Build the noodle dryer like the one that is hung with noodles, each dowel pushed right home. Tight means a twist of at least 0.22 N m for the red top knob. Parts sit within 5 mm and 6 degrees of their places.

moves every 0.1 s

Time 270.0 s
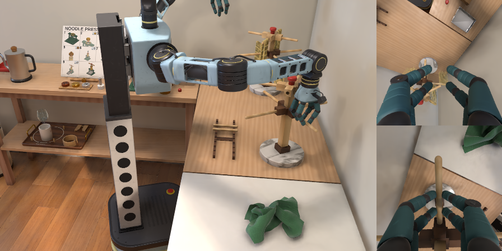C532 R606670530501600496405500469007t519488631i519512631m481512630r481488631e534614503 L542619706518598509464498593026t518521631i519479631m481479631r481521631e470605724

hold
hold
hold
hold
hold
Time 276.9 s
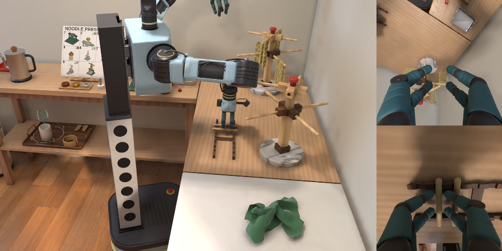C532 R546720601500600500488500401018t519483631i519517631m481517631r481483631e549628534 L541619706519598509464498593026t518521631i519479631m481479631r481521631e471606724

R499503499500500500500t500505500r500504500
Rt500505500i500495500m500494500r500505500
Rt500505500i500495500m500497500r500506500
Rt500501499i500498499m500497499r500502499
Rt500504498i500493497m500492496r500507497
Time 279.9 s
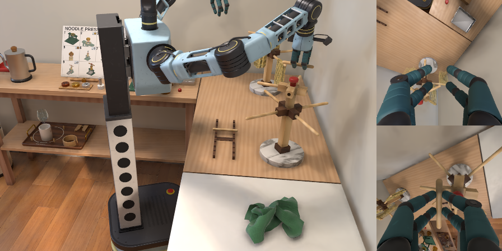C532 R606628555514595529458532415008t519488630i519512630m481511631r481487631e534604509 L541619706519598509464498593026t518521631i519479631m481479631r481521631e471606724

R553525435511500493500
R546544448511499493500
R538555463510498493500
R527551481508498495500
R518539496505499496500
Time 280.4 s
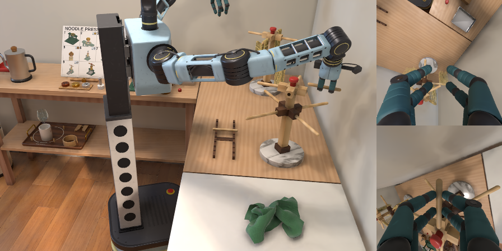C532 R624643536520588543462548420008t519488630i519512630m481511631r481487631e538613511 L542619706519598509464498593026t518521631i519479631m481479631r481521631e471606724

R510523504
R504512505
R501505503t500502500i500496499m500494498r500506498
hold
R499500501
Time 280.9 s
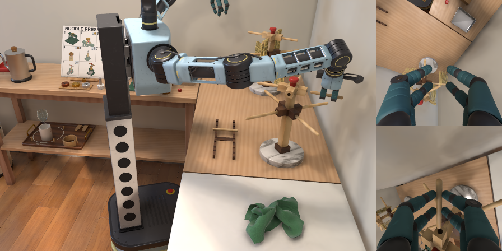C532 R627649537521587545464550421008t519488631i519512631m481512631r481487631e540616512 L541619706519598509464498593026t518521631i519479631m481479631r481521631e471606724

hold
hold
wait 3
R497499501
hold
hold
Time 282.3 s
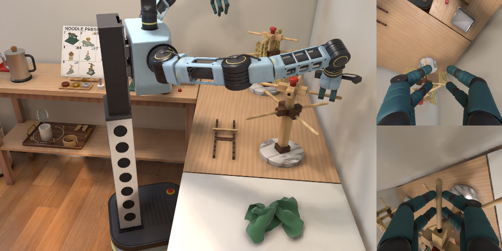C532 R626649537522587545462550422008t519488631i519512631m481512631r481487631e538616510 L542619706518598509464498593026t518521631i519479631m481479631r481521631e471606724

R488498502
R483498506499501498500
R479496509498500497500
R479495510498500495500
R480495510
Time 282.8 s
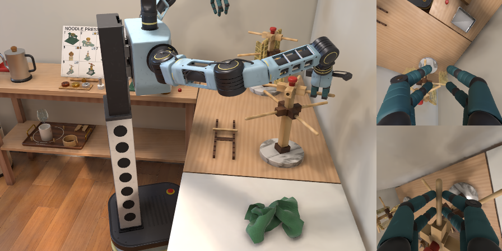C532 R619648540527587542464550421008t519488631i519512631m481512631r481487631e532616501 L541619706518598509464498593026t518521631i519479631m481479631r481521631e471606724

R481497509t500504498i500494497m500492496r500507497
R483499508t500503499i500495498m500494497r500506498
R484500508
R487500507
R489499505
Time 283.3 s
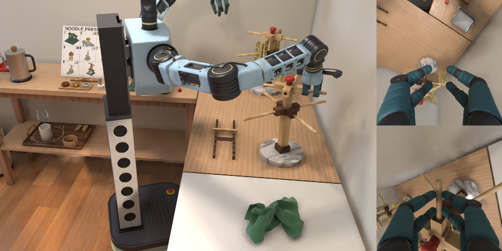C532 R613648543528586542464550421008t519488631i519512631m481512631r481487631e527617496 L542619706518598509464498593026t518521631i519479631m481479631r481521631e471606724

R493499503
hold
Rt500504498i500495498m500493497r500507497
Ri500494498m500492497
Rt499505498i500493498r500508497
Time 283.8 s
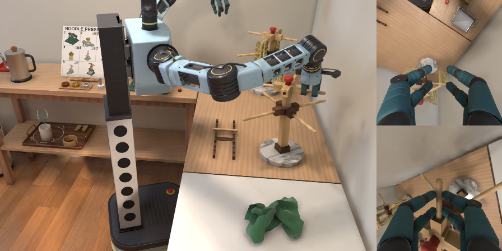C532 R613648543528586542464550421008t519488631i519512631m481511631r481487631e526618495 L542619706518598509464498593026t518521631i519479631m481479631r481521631e471606724

hold
R499499500
R502500499501499502500i500493497r500508497
R505501498501498503500
R507502498501498503500
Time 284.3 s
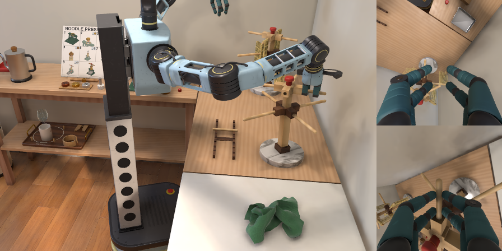C532 R614648543525586544464550421007t518488631i519512631m481512631r481488631e528617497 L541619706519598509464498593026t518521631i519479631m481479631r481521631e471606724

R507502498501498502500t500503499i500496498m500494498r500506498
R505501499501498502500
Rt500501500i500498499m500497499r500503499
R500499500500498500500t499500500i500499500m500499500r500501500
R498494498t500498500i500502500m500502500r500498500
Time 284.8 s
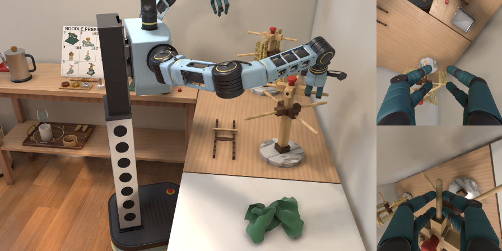C532 R616649543522587545465550421009t518487631i519513631m481512631r481487631e530617499 L542619706518598509464498593026t518521631i519479631m481479631r481521631e471606724

R495485493t500496500i500504500m500504500r500496500
R489472493498501501500t501492500i500508500m500509500r500492500e495487499
R482459497495502502500r500493500e496482501
R471451511492502504500t500499500i500501500m500502500r500499500
R459448529488501506500t500502500
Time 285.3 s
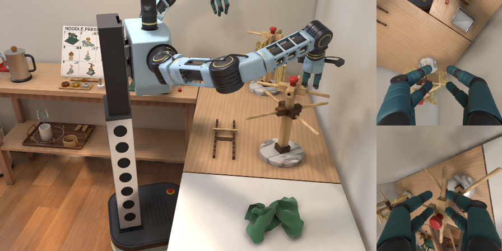C532 R609635542521589540463545419022t519481631i519519631m481519631r481481631e529612499 L541619706518598509464498593026t518521631i519479631m481479631r481521631e471606724

R449455545486499507500
R442468557486497507500
R439486563486495507500
R437504565487493507500e507485515
R438522563488491506500e509490515
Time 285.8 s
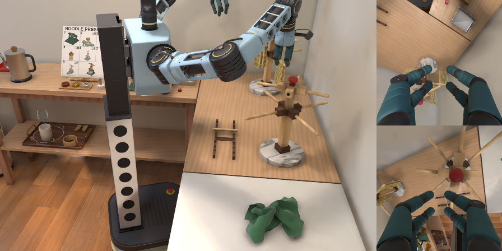C532 R586627566511597522464525410018t519483631i519517631m481518631r481483631e530605503 L541619706518598509464498593026t518521631i519479631m481479631r481521631e471606724

R440537559490490506500e510494515
R444549553491490505500
R447559547492491505500
R451567540493491504500
R454574533494492503500
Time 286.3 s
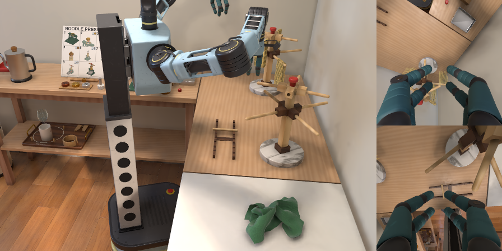C532 R565649586504599510475510404018t519483631i519517631m481517631r481483631e534604509 L541619706518598509464498593026t518521631i519479631m481479631r481521631e471606724

R457579526495492503500
R460582521496492502500e516518517
R464585515496493502500
R468587510497494501500
R472586505497495501500
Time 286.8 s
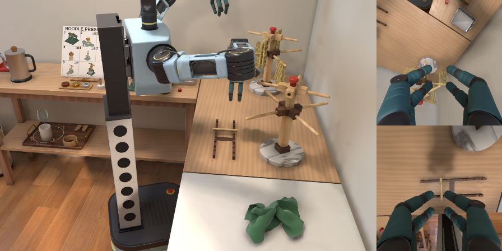C532 R550683593501600502484503401018t519483631i519517631m481517631r481483631e541612516 L541619706519598509464498593026t518521631i519479631m481479631r481521631e471606724

R476584501498496501500
R481573499499497501500e511528517
R488557498499498501500e508522514
R493538498500498500500e504516508
R496523499
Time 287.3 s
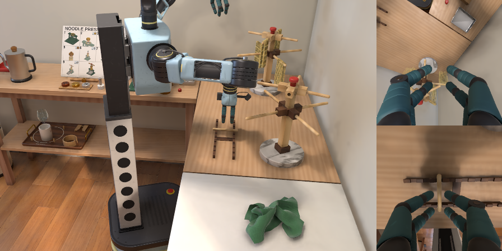C532 R545708593500600500488500401018t519483631i519517631m481517631r481483631e546623523 L541619706519598509464498593026t518521631i519479631m481479631r481521631e471606724

R498511499
hold
R499502499
hold
hold
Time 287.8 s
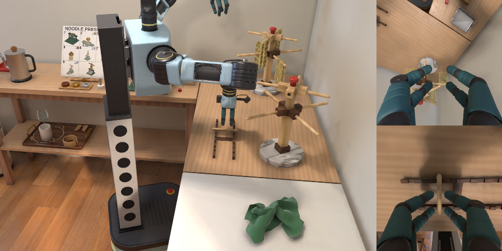C532 R545710593500600500488500401018t519483631i519517631m481517631r481483631e546624523 L541619706519598509464498593026t518521631i519479631m481479631r481521631e471607724

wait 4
R500500499
hold
hold
hold
R500508499500501500500
R501518499499501500500
R500525499
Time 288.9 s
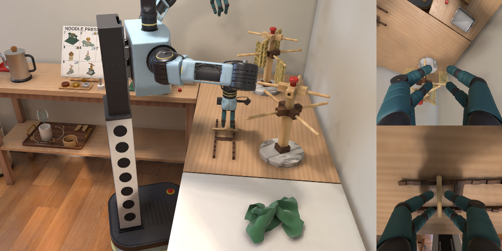C532 R545714593500600500488500401018t519483631i519517631m481517631r481483631e546626523 L541619706519598509464498593026t518521631i519479631m481479631r481521631e471607724

R500525499
R499519499
R499512499t500504500i500496500m500495500r500505500
R499506499
Rt500504500m500495500r500505500
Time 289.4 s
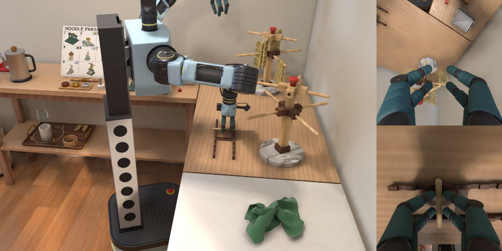C532 R545720593500600499488499401012t519486631i519514631m481514631r481486631e547630525 L541619706519598509464498593026t518521631i519479631m481479631r481521631e471607724

Rt500505500i500496500m500495500r500505500
Ri500496500m500497500r500505500
Rt500499500i500498500m500500499r500500499
Rt500502498i500496498m500494497r500505497
Rt500505498i500492497m500490496r500509496
hold
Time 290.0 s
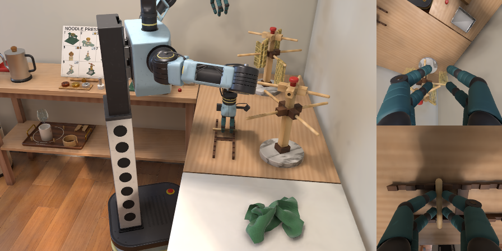C532 R545721593500600499488499401008t519488631i519512631m481512631r481488631e547630525 L541619706519598509464498593026t518521631i519479631m481479631r481521631e471607724

hold
R499490499
R499478498500502500500t500504498i500493497
R498461493500511500500
R496448486499521500500
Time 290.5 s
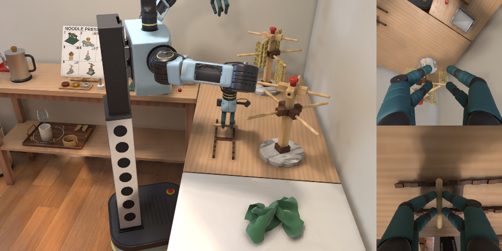C532 R545713592500600500481500402007t519488631i519512631m481512631r481488631e546627523 L541619706518598509464498593026t518521631i519479631m481479631r481521631e471607724

R492440474499531501500e482472464
R489436463499537501500e474474456
R488435454499538501500e464477446
R490435449499536501500e457485445
R495437446499532501500e451492445
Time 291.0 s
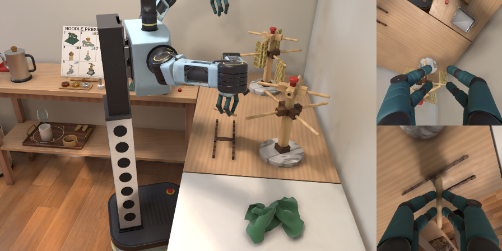C532 R542686576499600500437499422007t519488630i519512631m481512631r481488631e534617504 L541619706519598509464498593026t518521631i519479631m481479631r481521631e471607724

R503438444499529501500
R513440443499528501500
R522444442499528501500
R532449441499529501500
R539455441499531500500
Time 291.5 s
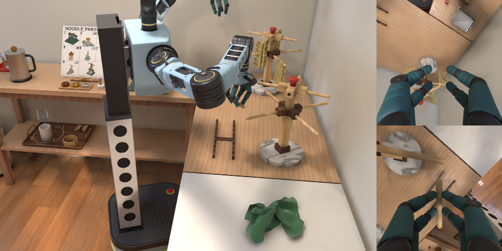C532 R549663553499600501412499453007t519488630i519512631m481512631r481488631e515619487 L541619706519598509464498593026t518521631i519479631m481479631r481521631e471607724

R546461442499535500500
R550467444498538499500
R554473446498541499500
R555479448498543499500
R553485453499544499500e513488509
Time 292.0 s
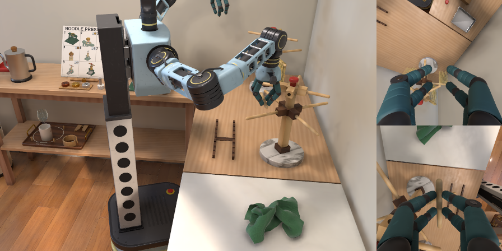C532 R571651531499600501400499507007t519488630i519512631m481512631r481488631e513619486 L541619706519598509464498593026t518521631i519479631m481479631r481521631e471607724

R547489461499541499500
R536493474498532499500
R524496488498522498500
R513499498
R506499502499506499500
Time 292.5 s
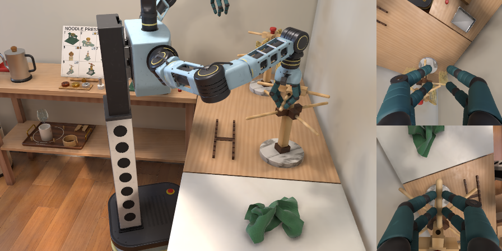C532 R583649523500600500409500542007t519488630i519512631m481512631r481488631e517615489 L542619706519598509464498593026t518521631i519479631m481479631r481521631e471607724

R502499502
R501499502
R500500501500500499500
hold
hold
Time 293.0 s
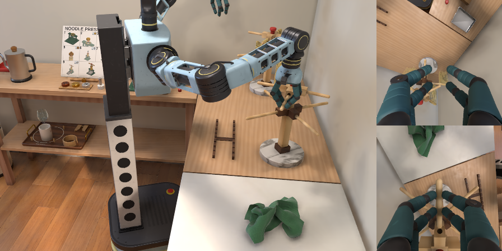C532 R584649523500600500410500543007t519488630i519512631m481512631r481488631e518615490 L542619706518598509464498593026t518521631i519479631m481479631r481521631e471607724

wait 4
R498499501
hold
hold
hold
R499498502500502500500
R499498505500503500500
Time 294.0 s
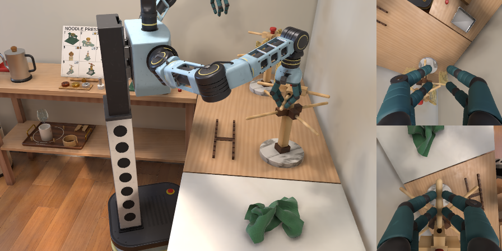C532 R584649524500600500410500544007t519488630i519512631m481512631r481488631e518615490 L541619706518598509464498593026t518521631i519479631m481479631r481521631e471607724

R502497510
R505497515499501501500
R508496518497501502500
R509495520495500502500
R508496519496500502500
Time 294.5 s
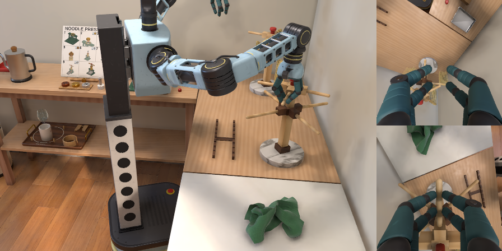C532 R587648530498600496411500546007t519488630i519512630m481512631r481488631e523612494 L542619706518598509464498593026t518521631i519479631m481479631r481521631e471607724

R507498517
R506499515
R506500514
R505500512
R504500510
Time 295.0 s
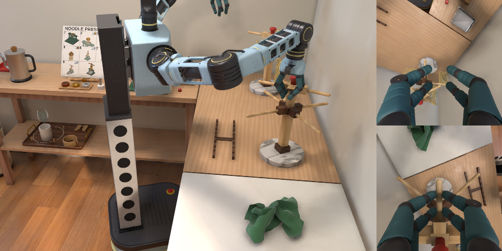C532 R590648536497600495411500546007t519488630i519512631m481512631r481488631e528610499 L541619706519598509464498593026t518521631i519479631m481479631r481521631e471607724

hold
hold
hold
R498500497502500499500
R496501494503499498500
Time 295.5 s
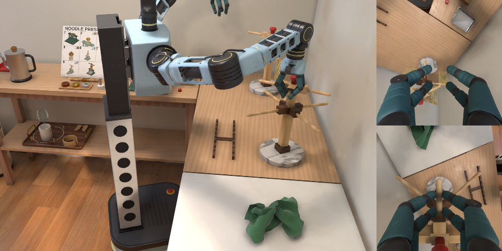C532 R590648536498600496411500546007t519488630i519512631m481512631r481488631e528610499 L541619706519598509464498593026t518521631i519479631m481479631r481521631e471607724

R495502492503499498500
R496502491503498498500
R497501493
R499500496501498500500t500503499i500494498m500494498r500506498
R499500498t500501499i500498499m500498499r500502499
